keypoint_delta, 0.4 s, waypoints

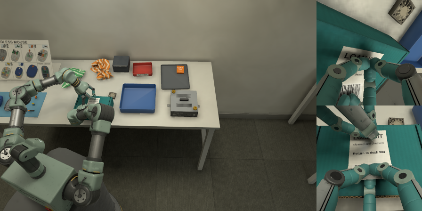R -452 1306 971, 7 64 76, 83 38 -40, 0, tips 0 -6 147, 7 3 146, -7 5 146. L -445 1308 1054, 50 87 -4, 50 -25 83, 0, tips 0 9 147, 6 -3 147, -7 -3 147. Base. Camera 1413, -1 80 60, 100 1 0

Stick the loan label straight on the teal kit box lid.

R500500500500500500500500500t500506497i494497496m506495496 L504513499501500501501500501t500497498i496503497m505504497 B501500500
